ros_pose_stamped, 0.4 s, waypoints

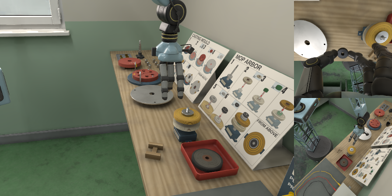R 721 -36 1014, 0 0 -100, -47 -88 0, 29, tips 0 -28 175, 30 94 176, 0 24 178, -30 96 176. Base. Camera 137 -635 1372, 56 69 -45, 78 -62 2
pose: {position: {x: 0.7210, y: -0.0359, z: 1.0135}, orientation: {x: -0.970, y: 0.244, z: -0.002, w: 0.002}}
gripper: {position: 0.0288}
thumb: {thumb_x: 0.0000, thumb_y: -0.0279, thumb_z: 0.1754}
index: {index_x: 0.0303, index_y: 0.0941, index_z: 0.1759}
middle: {middle_x: 0.0000, middle_y: 0.0242, middle_z: 0.1777}
ring: {ring_x: -0.0303, ring_y: 0.0956, ring_z: 0.1762}
base: {forward: 0.0000, left: 0.0000, turn_left: 0.000}

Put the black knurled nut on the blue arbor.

pose: {position: {x: 0.7175, y: -0.0578, z: 1.0225}, orientation: {x: -0.984, y: -0.177, z: 0.002, w: 0.004}}
gripper: {position: 0.0143}
thumb: {thumb_x: 0.0000, thumb_y: -0.0193, thumb_z: 0.1727}
index: {index_x: 0.0303, index_y: 0.0941, index_z: 0.1758}
middle: {middle_x: 0.0000, middle_y: 0.0101, middle_z: 0.1734}
ring: {ring_x: -0.0303, ring_y: 0.0952, ring_z: 0.1763}
base: {forward: 0.0001, left: 0.0000, turn_left: 0.000}
